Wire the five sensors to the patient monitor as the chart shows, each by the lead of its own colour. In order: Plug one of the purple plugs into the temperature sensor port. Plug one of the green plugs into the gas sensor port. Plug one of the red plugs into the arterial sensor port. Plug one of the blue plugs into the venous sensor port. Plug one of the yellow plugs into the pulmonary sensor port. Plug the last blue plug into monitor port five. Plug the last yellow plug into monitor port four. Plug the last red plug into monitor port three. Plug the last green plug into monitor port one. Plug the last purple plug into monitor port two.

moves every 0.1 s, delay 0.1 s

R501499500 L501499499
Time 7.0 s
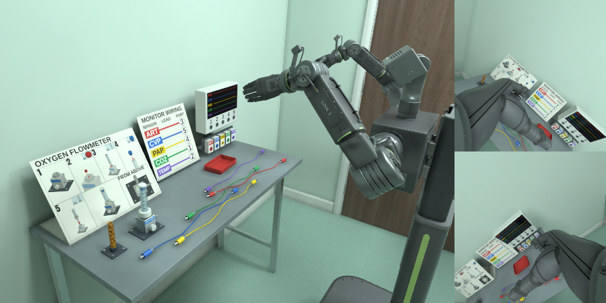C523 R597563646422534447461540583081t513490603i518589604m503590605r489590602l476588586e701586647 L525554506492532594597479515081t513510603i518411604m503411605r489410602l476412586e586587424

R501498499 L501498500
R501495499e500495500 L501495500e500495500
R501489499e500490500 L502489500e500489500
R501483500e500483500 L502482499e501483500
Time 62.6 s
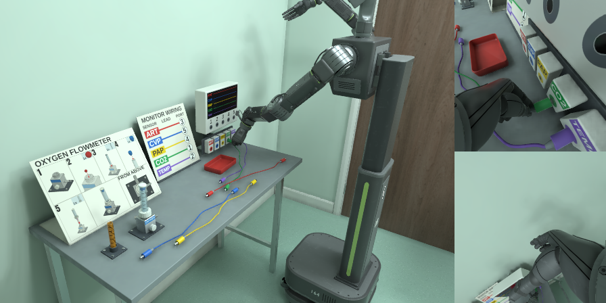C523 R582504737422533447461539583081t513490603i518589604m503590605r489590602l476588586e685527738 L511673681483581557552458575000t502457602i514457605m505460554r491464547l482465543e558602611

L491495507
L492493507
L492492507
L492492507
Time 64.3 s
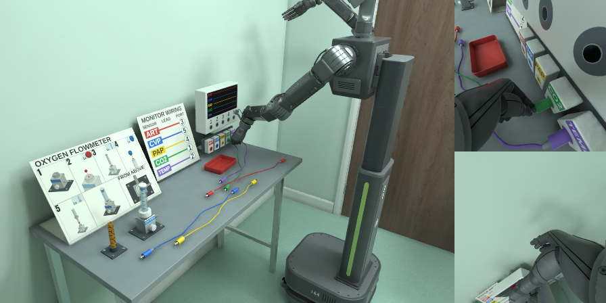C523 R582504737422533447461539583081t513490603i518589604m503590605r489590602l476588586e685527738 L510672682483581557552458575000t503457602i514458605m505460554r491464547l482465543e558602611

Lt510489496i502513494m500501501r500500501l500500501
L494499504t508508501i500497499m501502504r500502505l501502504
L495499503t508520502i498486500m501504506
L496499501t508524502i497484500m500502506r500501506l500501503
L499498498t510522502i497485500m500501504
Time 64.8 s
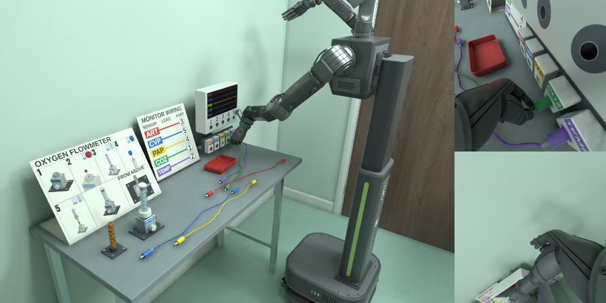C523 R581505738422534447461540583081t513490603i518589604m503590605r489590602l476588586e685527738 L509672683483580557552458574000t508468603i514449605m505463558r491466551l482466547e558602611

L505497493500501500500t504509501i499494500r500500503l500500501
L509494490501502501500t501501500i499500500l500500501
L510492488501505502500t499498500i500502500m500500501l500500501
L509489487501508502500t499498500l500500501e492503475
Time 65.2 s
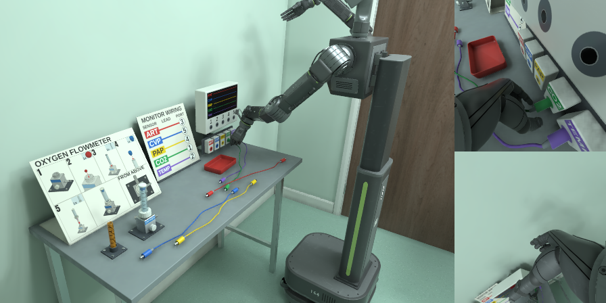C523 R581505738422534447461540583081t513490603i518589604m503590605r489590602l476588586e685527738 L510671681484580558553458573017t513481604i512441605m505463561r491466555l481466548e557603608

L509485487501512503500e489501469
L511481487501517505500m500500501l501500501
L515478487501523507500
L520477485501527508500
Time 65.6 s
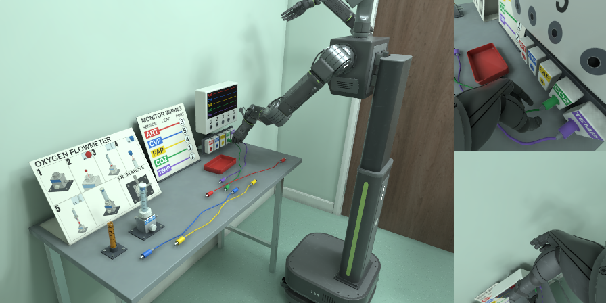C523 R581505738422534447461540583081t513490603i518589604m503590605r489590602l476588586e685527738 L514666678489579560565460564015t513480604i512441605m505463562r491466555l482466549e555604598

L526481480501530508500l500501501
L530488475502532509500
L534495469502533509500e493490445
L536501465502533509500e494487445
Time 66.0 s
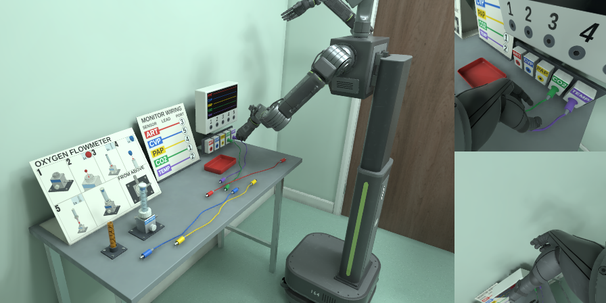C523 R581505738422534447461540583081t513490603i518589604m503590605r489590602l476588586e685527738 L522660671502578563587467537015t513480605i512441605m506463562r491466555l482467550e551603582

L537503463502533509500
L538505462502533509500
L539504462502534509500
L539504462502534509500
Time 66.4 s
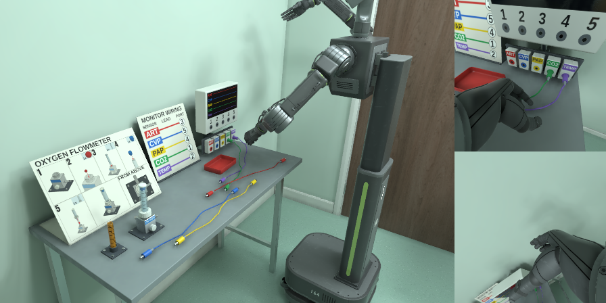C523 R581505738422534447461540583081t513490603i518589604m503590605r489590602l476588586e685527738 L535661659517578561597478502015t513480605i512441605m506463562r491466555l482467550e550599564

L539504462502533509500e500478462
L539504462502533509500
L539505463501533509500
L538504463501533509500
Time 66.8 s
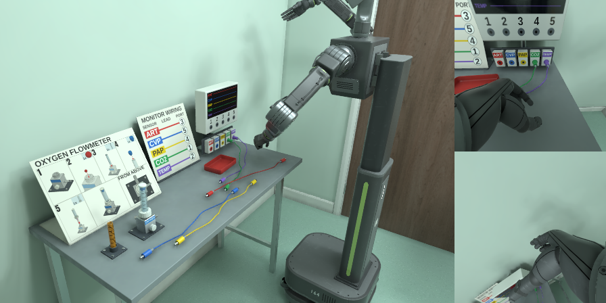C523 R581505738422534447461540583081t513490603i518589604m503590605r489590602l476588586e685527738 L548663647530579553593489464015t513480605i512441605m506463562r491466555l482467550e551592550

L537504466501531508500
L533503469502528507500
L526503475501522506500
L518502482501516504500
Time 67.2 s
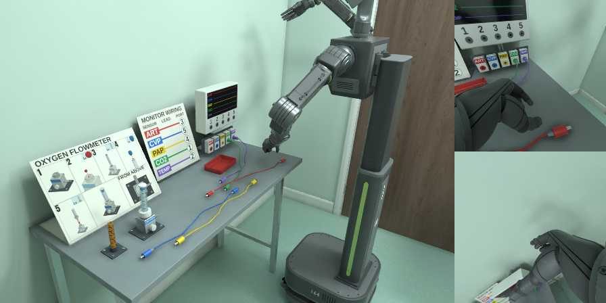C523 R581505738422534447461540583081t513490603i518589604m503590605r489590602l476588586e685527738 L559664637538582543578497437015t513480605i512441605m506463562r491466555l482467550e552586541

L510501490
hold
L502500498
hold
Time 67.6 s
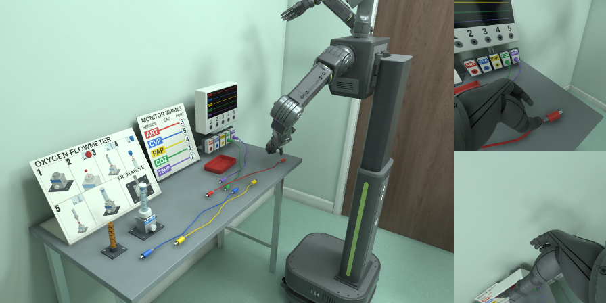C523 R581505738422534447461540583081t513490603i518589604m503590605r489590602l476588586e685527738 L564665632541583538568500427015t513480605i512441605m506463562r491466555l482467550e553585539

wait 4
L501500500
hold
hold
L500500500
hold
hold
hold
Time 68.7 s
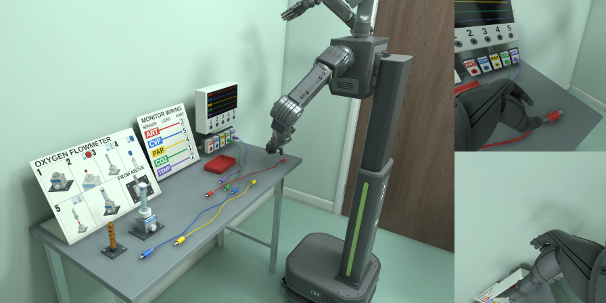C523 R581505738422534447461540583081t513490603i518589604m503590605r489590602l476588586e685527738 L564665632541583538568500427015t513480605i512441605m506463562r491466555l482467550e553585539

L503503501
L505506504500499501500
L510513508500498501500
L513518512500497501500
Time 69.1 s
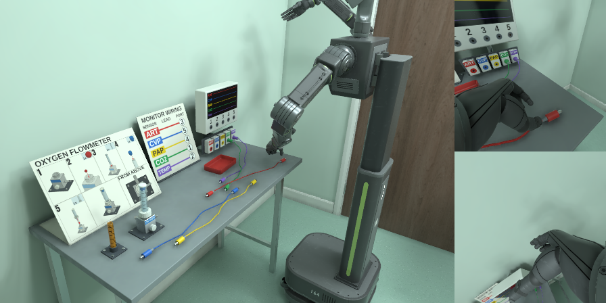C523 R581505738422534447461540583081t513490603i518589604m503590605r489590602l476588586e685527738 L564666633541583538569500427015t513480605i512441605m506463562r491466555l482467550e553586539

L514522514500497500500e510525515
L514523514500497500500e511524515
L511521511e510520513
L509519507e510517510
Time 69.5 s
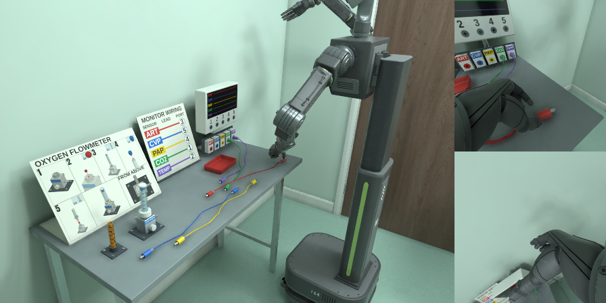C523 R581505738422534447461540583081t513490603i518589604m503590605r489590602l476588586e685527738 L569674638539583540571500430015t513480605i512441605m506463562r491466555l482467550e557593543

L505515504
L503511502
L502508500
hold
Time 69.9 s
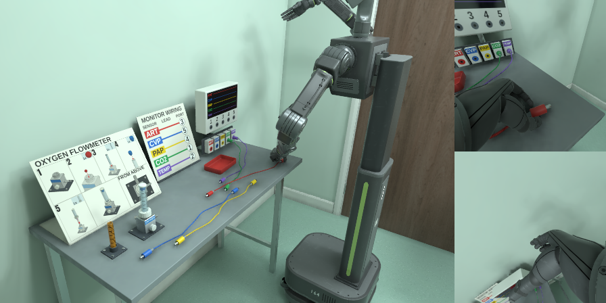C523 R581505738422534447461540583081t513490603i518589604m503590605r489590602l476588586e685527738 L571679639539583540571500430015t513480605i512441605m506463562r491466555l482467550e560598546

L500502499
hold
L500500500
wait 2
L501499500t499495500i500504500
hold
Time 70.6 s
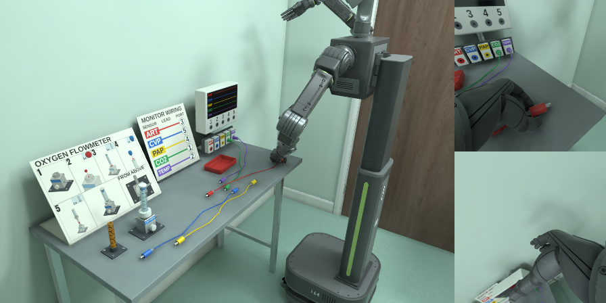C523 R581505738422534447461540583081t513490603i518589604m503590605r489590602l476588586e685527738 L571679639539583540571500430015t513480605i512442605m506463562r491466555l482467550e560599546

L502499501t500495500i500504500
L502499501t500495500i500504500
L502499501t500495500i500504500
Lt500495500i501505500
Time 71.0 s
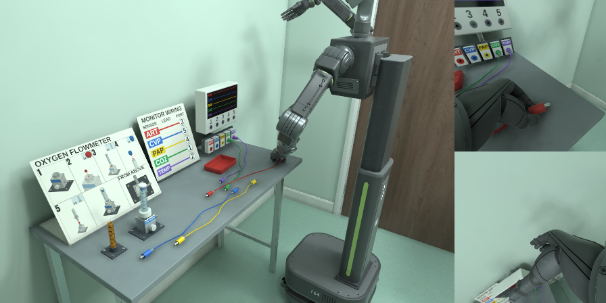C523 R581505738422534447461540583081t513490603i518589604m503590605r489590602l476588586e685527738 L571679640539583540571500430007t513474605i513446605m506463562r491466555l482467550e560599547

L502496500500498500500t501495498i501505498
L501492499500496500500t501490496i502510496m500500497r500500498l501499498
L499485499500492500500t502485494i502514494
L495477499500488500500i502513496r500500497l501500498
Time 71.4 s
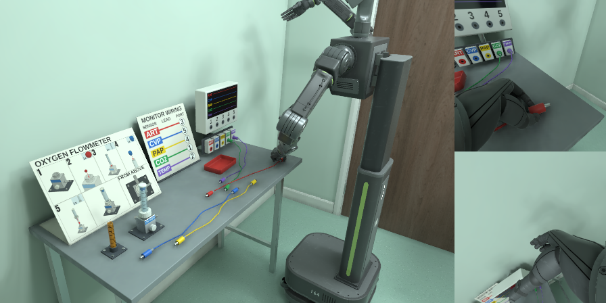C523 R581505738422534447461540583081t513490603i518589604m503590605r489590602l476588586e685527738 L571678640538583541573500432005t513472604i513448605m506463561r491466554l482467549e560599546

L487470499500482500500i502513496m500500497l500500498
L478466499500476500500r500500498e497490491
L468466499500471499500t501487496i502514495m500500497r500500498l500500498
L459468500500468499500
